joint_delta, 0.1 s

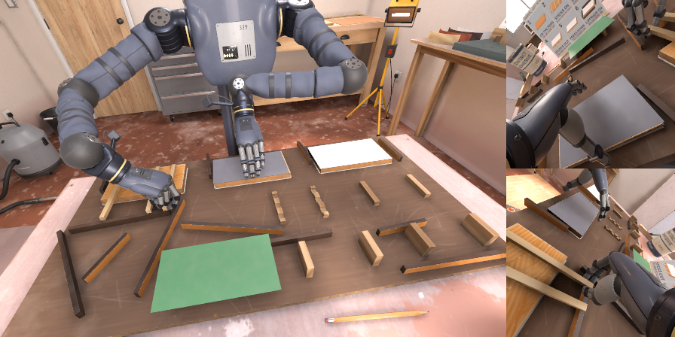R joints 51 56 -56 84 104 -73 -70, 516 -285 45, 0 0 -100, 7 100 0, 11, tips 15 33 124, 24 59 126, 6 59 125, -10 43 56, -22 42 51. L joints 69 12 -98 117 29 -97 102, 407 -49 53, 1 -1 -100, -100 5 -1, 96, tips 15 28 114, 21 -121 115, 4 -121 116, -12 -122 112, -28 -117 93. Torso joints 635. Base. Camera 974 -116 482, -77 12 -63, 21 98 -6

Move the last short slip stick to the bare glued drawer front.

R511505505511502488514508t500495500i500506500m500506500r500499502l501499501 L500501500501500500500500t500500500i500500500m500500500r500500500l499498498 B500500500
